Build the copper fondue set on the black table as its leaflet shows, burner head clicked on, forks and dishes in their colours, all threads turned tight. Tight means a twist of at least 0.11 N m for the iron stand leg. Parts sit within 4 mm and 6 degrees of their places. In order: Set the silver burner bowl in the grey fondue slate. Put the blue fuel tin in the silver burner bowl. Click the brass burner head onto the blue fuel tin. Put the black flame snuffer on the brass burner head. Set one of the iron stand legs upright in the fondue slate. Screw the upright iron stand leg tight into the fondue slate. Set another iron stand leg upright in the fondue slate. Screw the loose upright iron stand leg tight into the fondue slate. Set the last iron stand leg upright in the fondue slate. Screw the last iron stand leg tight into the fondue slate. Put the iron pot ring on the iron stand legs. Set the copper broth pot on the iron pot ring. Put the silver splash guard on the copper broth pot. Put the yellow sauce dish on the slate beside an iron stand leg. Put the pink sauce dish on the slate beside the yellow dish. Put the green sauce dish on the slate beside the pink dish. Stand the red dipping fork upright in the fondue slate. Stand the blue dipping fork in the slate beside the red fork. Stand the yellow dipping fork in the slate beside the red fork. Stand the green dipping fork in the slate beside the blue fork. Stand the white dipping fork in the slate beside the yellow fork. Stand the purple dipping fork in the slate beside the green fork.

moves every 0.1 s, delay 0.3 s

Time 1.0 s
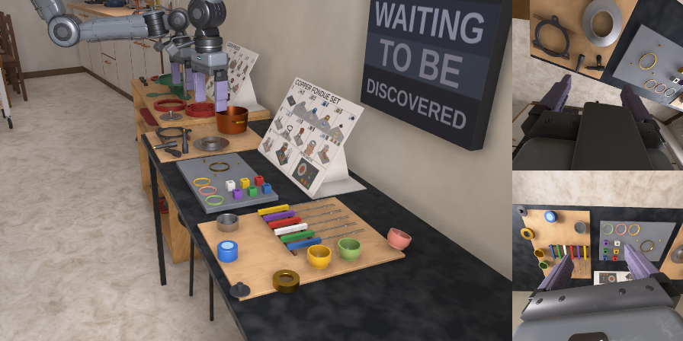C524 R474580525500600500444500583094e443482466 L440596638500600500556500417094e350549632

hold
B503498500
B512494500
B524489500
B535484500
B544480500
B551477500
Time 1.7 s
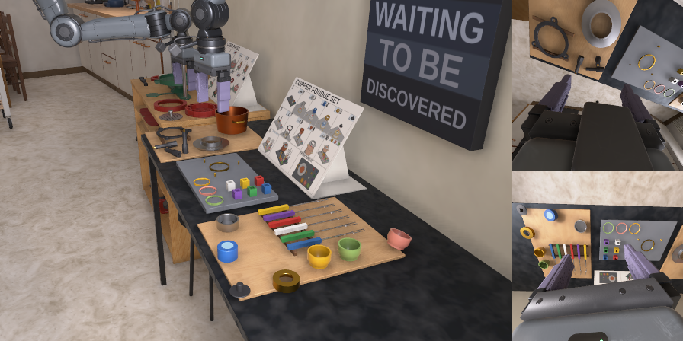C524 R479580526500600500444500583094e448482467 L445596639500600500556500417094e356549633

B555475500
B556474500
B554475500
B550477500
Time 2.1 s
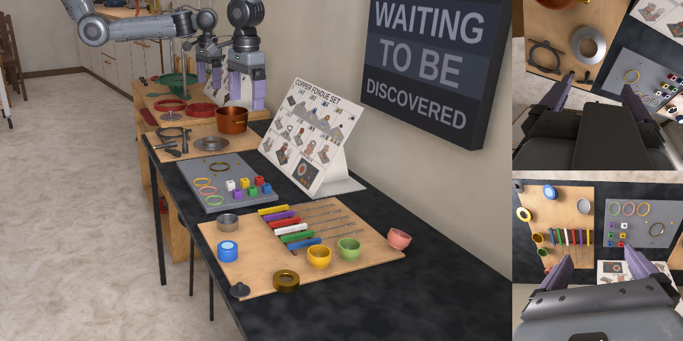C524 R504580530500600500444500583094e472482471 L469596643500600500556500417094e379549637

B543480500
B535484500
B524489500
B513494499
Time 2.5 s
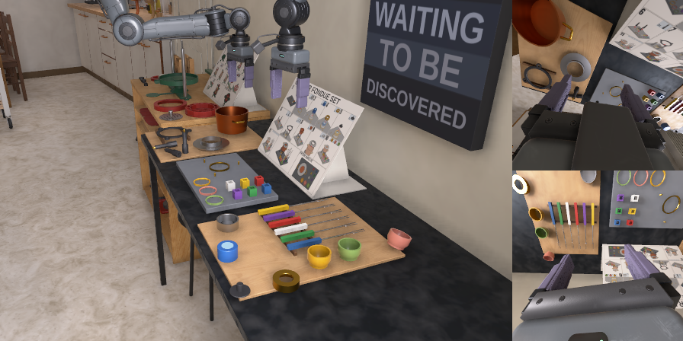C524 R528580534500600500444500583094e496482475 L494596647500600500556500417094e404549641

hold
hold
hold
hold
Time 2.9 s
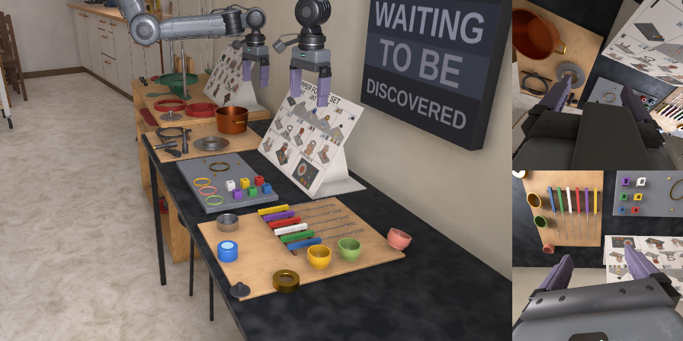C524 R536580535500600500444500583094e504482476 L502596648500600500556500417094e411549642

hold
hold
R492509496500501500480
R483519491
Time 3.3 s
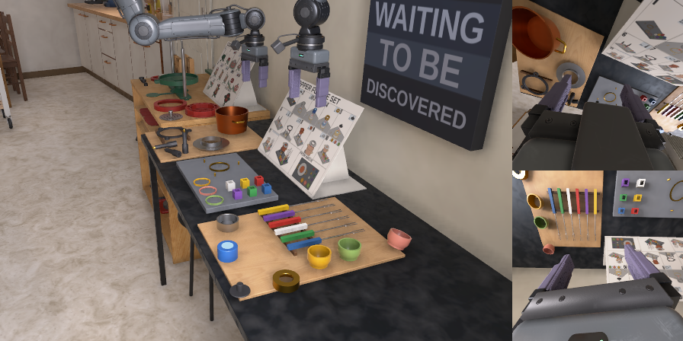C524 R535580535500600500444500583094e503482476 L501596648500600500556500417094e411549642

R473530485500502500500
R467538481500504500500
R464542480500505500500
R463542480501505500500
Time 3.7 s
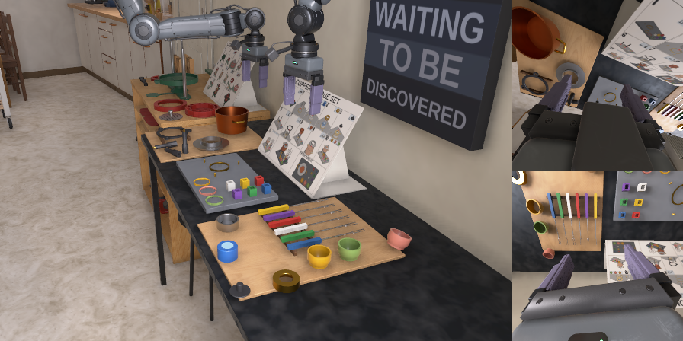C524 R528588531500600500445500584094e502481474 L501596648500600500556500417094e411549642

R463541480501504500500
R464541480500504499500
R464542481500504499500
R463542480500504500500
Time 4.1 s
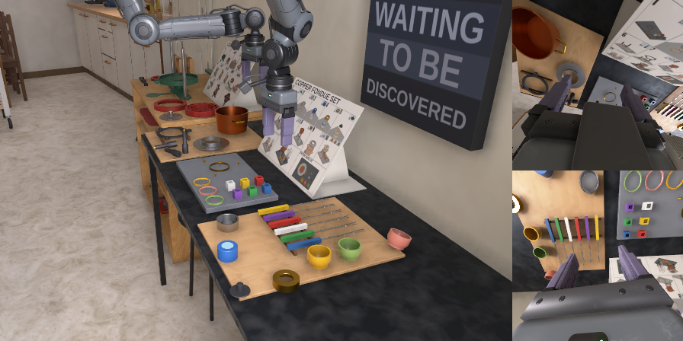C524 R512607522500600500451500587074e499482472 L501596648500600500556500417094e411549642

R463541480500505500500
R465540480500505500500
R469539482500504500500
R475537486
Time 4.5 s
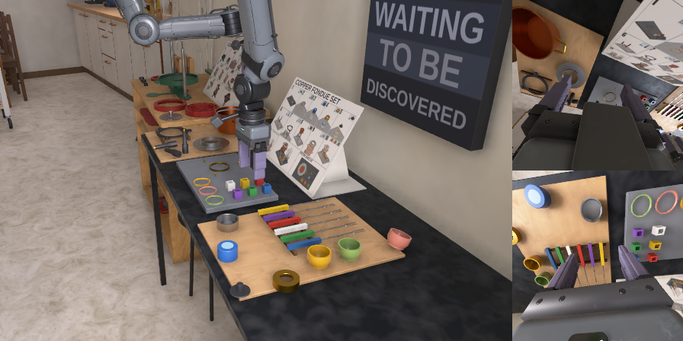C524 R496626513500600500458500591074e496491472 L501596648500600500556500417094e411549642

R485531492500501500500
R495524498
R499513500
R500504500
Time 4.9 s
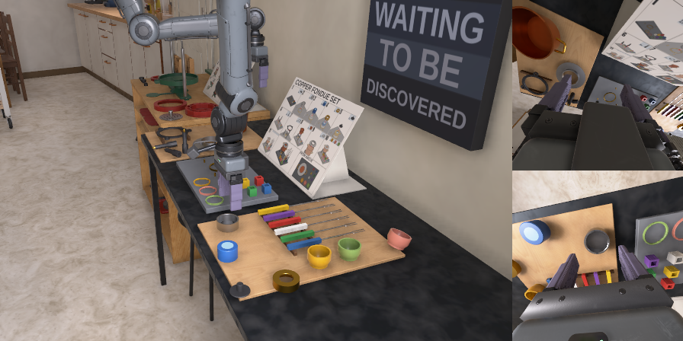C524 R485642507500600500461500592074e490503473 L501596648500600500556500417094e411549642

hold
hold
R500500501
hold
